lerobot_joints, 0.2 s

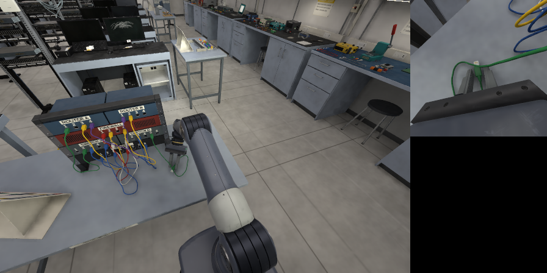R joints -3 78 44 25 95 -150, 551 117 19, -58 40 -71, 56 83 1, 26. Torso joints 525. Base. Head -20 45. Camera 18 126 753, 66 -24 -71, -34 -94 0
{"j1.pos": -2.5, "j2.pos": 78.3, "j3.pos": 43.8, "j4.pos": 25.3, "j5.pos": 95.4, "j6.pos": -150.0, "grip.pos": 23, "t1.pos": 524.8, "forward.pos": 0.0, "left.pos": 0.0, "turn_left.pos": 0.0, "pan.pos": -20.1, "tilt.pos": 45.0}

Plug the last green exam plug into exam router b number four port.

{"j1.pos": -2.6, "j2.pos": 78.5, "j3.pos": 43.6, "j4.pos": 25.0, "j5.pos": 95.6, "j6.pos": -150.2, "grip.pos": 0, "t1.pos": 524.8, "forward.pos": -0.1, "left.pos": 0.0, "turn_left.pos": 0.0, "pan.pos": -20.1, "tilt.pos": 45.0}
